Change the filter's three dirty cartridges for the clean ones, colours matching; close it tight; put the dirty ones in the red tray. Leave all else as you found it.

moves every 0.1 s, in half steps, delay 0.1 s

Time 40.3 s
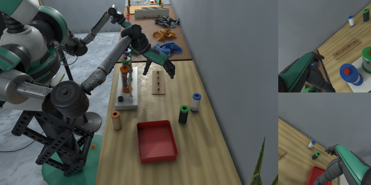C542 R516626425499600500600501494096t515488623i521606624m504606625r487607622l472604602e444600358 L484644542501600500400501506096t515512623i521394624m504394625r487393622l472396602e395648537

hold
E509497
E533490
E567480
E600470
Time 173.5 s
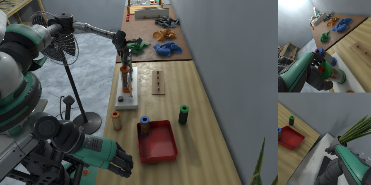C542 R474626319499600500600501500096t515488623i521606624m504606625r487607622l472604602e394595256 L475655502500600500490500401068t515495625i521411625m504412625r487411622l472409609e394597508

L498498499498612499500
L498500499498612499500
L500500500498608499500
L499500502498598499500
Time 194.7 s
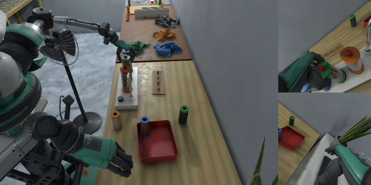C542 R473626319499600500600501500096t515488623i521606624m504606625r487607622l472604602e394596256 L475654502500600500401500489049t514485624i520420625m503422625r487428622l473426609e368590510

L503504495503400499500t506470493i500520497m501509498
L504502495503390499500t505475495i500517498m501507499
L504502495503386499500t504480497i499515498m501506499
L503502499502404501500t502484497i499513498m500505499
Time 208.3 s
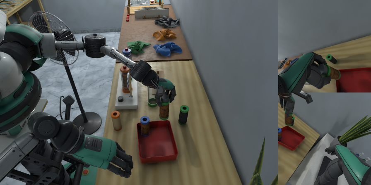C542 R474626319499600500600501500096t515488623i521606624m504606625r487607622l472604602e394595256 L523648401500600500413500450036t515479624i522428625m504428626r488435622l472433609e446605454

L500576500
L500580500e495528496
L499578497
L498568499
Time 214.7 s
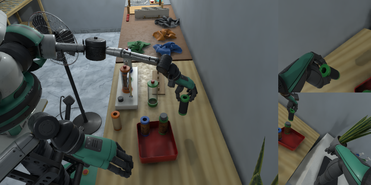C542 R474626319499600500600501500096t515488623i521606624m504606625r487607622l472604602e394596256 L549656419501600500400501499036t515478624i521427625m504427625r488433622l472431609e446607451

L459406553t502476493i500516496
L452412561499498502500
L449422569499498502500
L445432573499496502500
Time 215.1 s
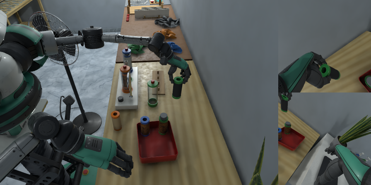C542 R474626319499600500600501500096t515488623i521606624m504606625r487607622l472604602e394596256 L540637430500600500400500496036t515478624i522427626m504427626r488433622l472431609e442601468

L440440578
L437446580500498500500e445480576
L435454584500498500500
L433460588499496502500
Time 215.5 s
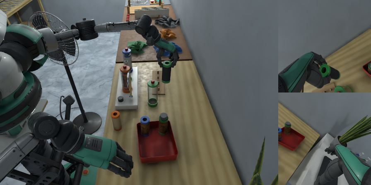C542 R474626319499600500600501500096t515488623i521606624m504606625r487607622l472604602e394596256 L527625446501600500400501494036t515478624i522427626m504427626r488433622l472431609e432597484

L432468589
L432474589499498502500
L432480589499498502500
L430484590499496502500
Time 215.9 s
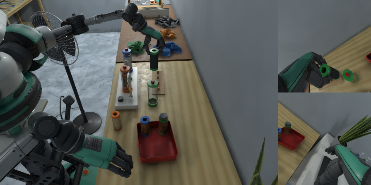C542 R474626319499600500600501500096t515488623i521606624m504606625r487607622l472604602e394595256 L513619465501600500400501492036t515478624i522427626m504427626r488433622l472431609e417596498

L430490590
L430496590
L431504591501498503500
L432510589501496503500
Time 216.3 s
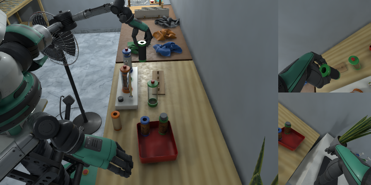C542 R474626319499600500600501500096t515488623i521606624m504606625r487607622l472604602e394595256 L498618484500600500400500490036t515478624i522427626m504427626r488433622l472431609e399594507

L433518588500496500500
L435526584
L444532570499498502500
L456530554499498502500e448494502
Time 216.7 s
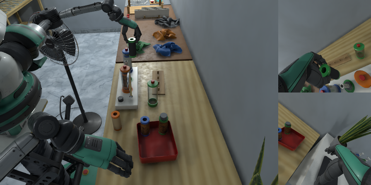C542 R474626319499600500600501500096t515488623i521606624m504606625r487607622l472604602e394595256 L484623502500600500401500488036t515478624i522427626m504427626r488433622l472431609e379590510

L476518531
hold
hold
hold
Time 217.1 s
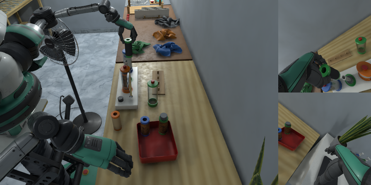C542 R474626319499600500600501500096t515488623i521606624m504606625r487607622l472604602e394596256 L480626508500600500401500487036t515478624i522427626m504427626r488433622l472431609e372590510

hold
Lt503476493i498516496m500509497
L491502491504498495500
L479506474514498489500
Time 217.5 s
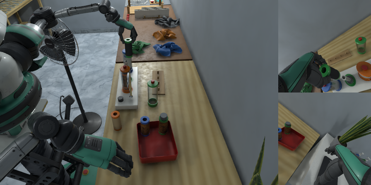C542 R474626319499600500600501500096t515488623i521606624m504606625r487607622l472604602e394596256 L479626507501600501401501487036t516478624i521427625m504428625r488433622l472431609e371589510

L468508460520500485500
L465508454520502485500
L465510454520500485500
L466512455521500484500
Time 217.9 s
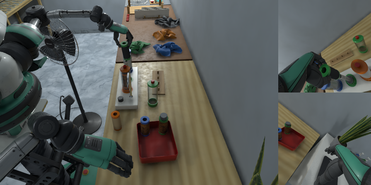C542 R473626319499600500600501500096t515488623i521606624m504606625r487607622l472604602e394596256 L474628500510598514401512488036t516478624i521427625m504428625r488433622l472431609e363587509

L473512465515502487500
L486510482507502495500
L498510499
L506506505
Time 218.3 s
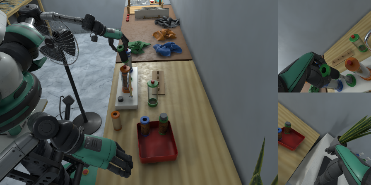C542 R473626319499600500600501500096t515488623i521606624m504606625r487607622l472604602e394596256 L469631495517596523403520490036t516478624i521427625m504428625r488433622l472431609e356585507

L509500509
L508498511t501476493
L508498515494500504500
L515496523482498514500
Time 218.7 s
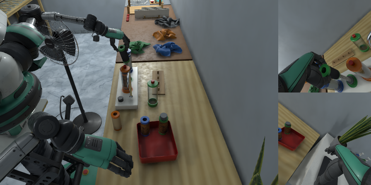C542 R474626319499600500600501500096t515488623i521606624m504606625r487607622l472604602e394596256 L471631496517596523402519490036t516478624i521427625m504428625r488433622l472431609e358585508

L520496527474498521500
L521498526472500522500
L515500519477500515500
L509500509487500509500
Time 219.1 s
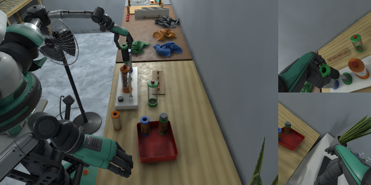C542 R474626319499600500600501500096t515488623i521606624m504606625r487607622l472604602e394596256 L475631501503600505401504487036t516478624i521427625m504428625r488433622l472431609e364587509

L501502503494500504500t500476493
L498504499497500501500
hold
hold
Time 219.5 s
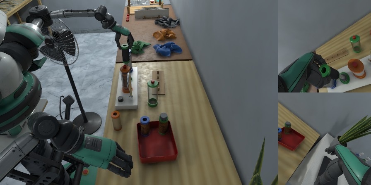C542 R474626319499600500600501500096t515488623i521606624m504606625r487607622l472604602e394596256 L475632502500600500401500487036t515478624i521427625m504428625r488433622l472431609e367588510

L500500500
hold
L498498499
L498512499
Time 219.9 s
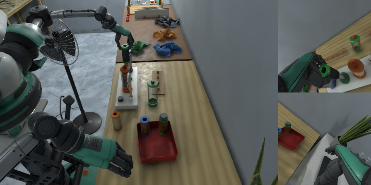C542 R474626319499600500600501500096t515488623i521606624m504606625r487607622l472604602e394596256 L475632502500600500401500487036t515478624i521427625m504428625r488433622l472431609e367588510

L500540500
L500564500
L500574500
L498576499
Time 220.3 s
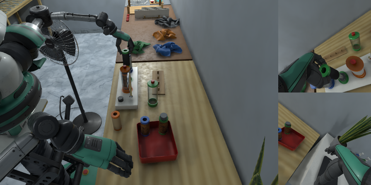C542 R474626319499600500600501500096t515488623i521606624m504606625r487607622l472604602e394596256 L475642502500600500401500487036t515478624i521427625m504428625r488433622l472431609e367588510

L498576499
L498568499500500500500
L500556500
L500538500t501488498i500508499m501505499
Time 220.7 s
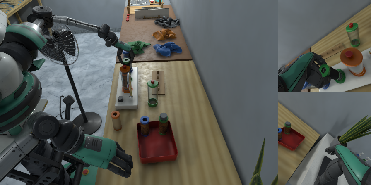C542 R474626319499600500600501500096t515488623i521606624m504606625r487607622l472604602e394596256 L475657502500600500401500487036t515478624i521427625m504428625r488433622l472431609e369588510

L500516500500498500500t501500500i500501500m500501500
Lt500501500i500499500m500499500r500499500l500499500
Lt500501500i500498500m500498500r500498500l500498500
Lt500501500i500497500m500497500r500497500l500497500
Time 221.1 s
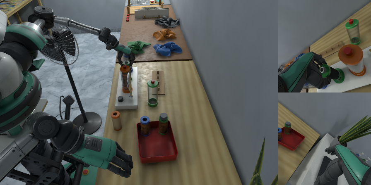C542 R474626319499600500600501500096t515488623i521606624m504606625r487607622l472604602e394596256 L475661502500600500401500486040t515481624i521425626m504427626r488433622l472431609e370589510

Lt500502500i500497500m500497500r500496500l500496500
Lt500509500i500492500m500492500r500487500l500487500
Lt500508500i500494500r500487500l501490500
Ll501491500
